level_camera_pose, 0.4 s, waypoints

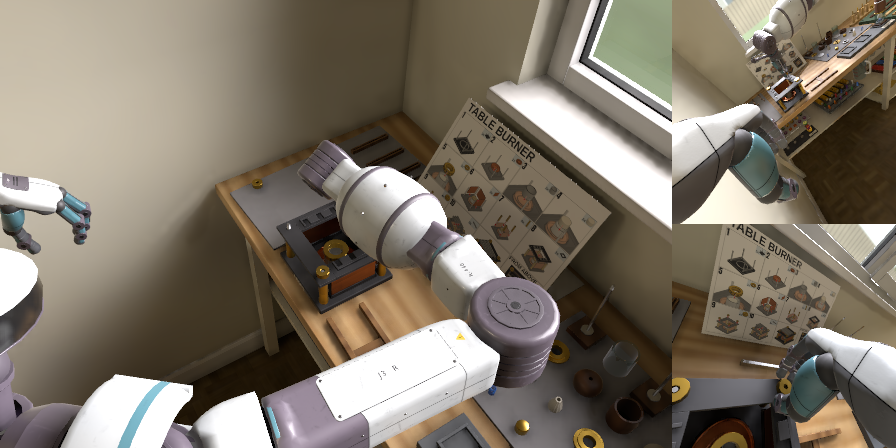R 98 966 817, 0 100 0, 100 0 3, 26, tips 21 34 152, 33 81 154, 9 80 153. L -521 845 713, 1 100 1, -93 1 -36, 58, tips 21 -19 153, 30 -97 154, 6 -97 155. Base. Camera 1100, 0 75 66, 100 0 0
R524741454500600500600500503026t500500500i500500500m500500500 L370711428501600501407501464058t500500500i500500500m500500500 B500500500

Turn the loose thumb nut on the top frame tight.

R525741454500600500561500579027t500500501i500501500m500502501 Li501500500m500500499
